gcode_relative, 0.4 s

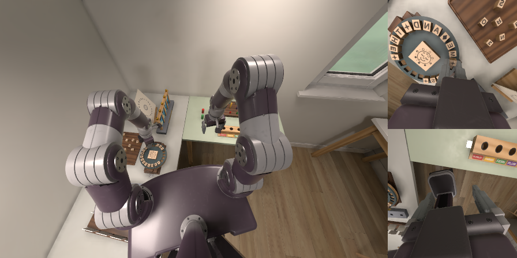R 358 -208 1008, 0 0 -100, 0 -100 0, 94. L 403 183 892, -6 16 -98, 95 32 0, 16. Base. Camera 9 -16 1649, 50 -12 -86, -23 -97 0

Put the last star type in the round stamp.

T1 G91 G1 X-0.1 Y-0.4 Z0.0
T2 G91 G1 X0.1 Y-1.0 Z-9.5 A0.0 B0.0 C0.0 S0.0
